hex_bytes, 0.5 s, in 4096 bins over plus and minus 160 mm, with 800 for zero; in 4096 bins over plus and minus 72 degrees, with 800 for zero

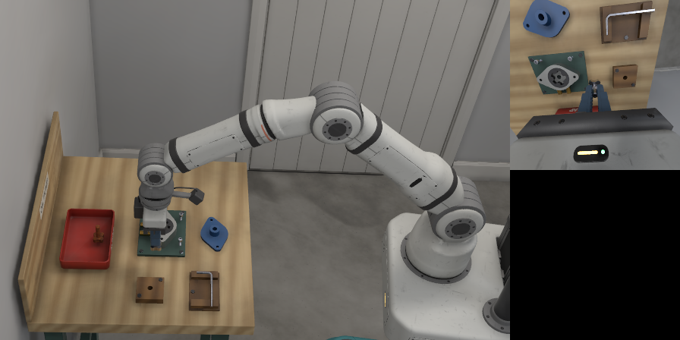R -99 1333 1120, 0 100 0, 4 0 -100, 9. Camera 1427, 6 70 71, 100 -9 0

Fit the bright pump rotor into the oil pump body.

86C3FA8AA800800800FFF
